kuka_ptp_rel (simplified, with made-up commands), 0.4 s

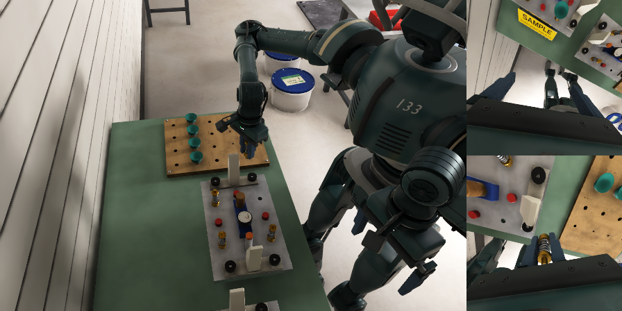R joints 65 65 -77 134 -104 91 53, 319 -232 155, -1 -1 -100, 26 -97 0, 21. L joints 106 68 -77 129 -67 107 -115, 315 259 353, 0 0 -100, 0 -100 0, 110. Torso joints 487. Base. Camera 675 425 902, -30 -63 -72, -91 41 2

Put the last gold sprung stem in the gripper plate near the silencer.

R: PTP_REL {A1 1.21, A2 -18.88, A3 -3.29, A4 -4.84, A5 -3.12, A6 3.96, A7 13.23}
R: GRIP(13.1)
L: PTP_REL {A1 0.05, A2 -0.08, A3 0.01, A4 0.01, A5 0.05, A6 0.02, A7 0.10}
